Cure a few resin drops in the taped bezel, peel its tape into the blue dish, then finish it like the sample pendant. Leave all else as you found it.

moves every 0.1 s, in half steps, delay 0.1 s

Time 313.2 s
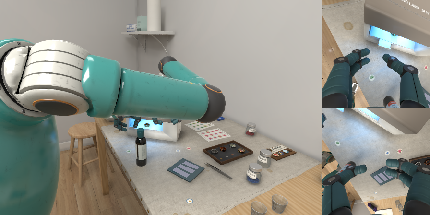C520 R507586440500600500596500528039t500471630i512527631m488527631e528541370 L466596456519583553598481496029t500524646i512477647m488477647e385536449

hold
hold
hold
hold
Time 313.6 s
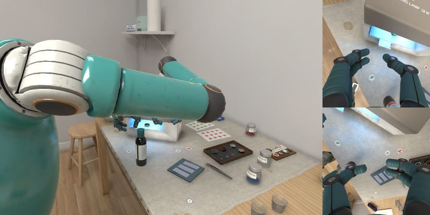C520 R507586440500600500596500528039t500471630i512527631m488527631e528541370 L466596456519583553598481496029t500524646i512477647m488477647e385536449

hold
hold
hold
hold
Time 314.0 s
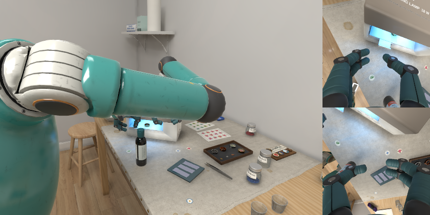C520 R507586440500600500596500528039t500471630i512527631m488527631e528541370 L466596456519583553598481496029t500524646i512477647m488477647e385536449

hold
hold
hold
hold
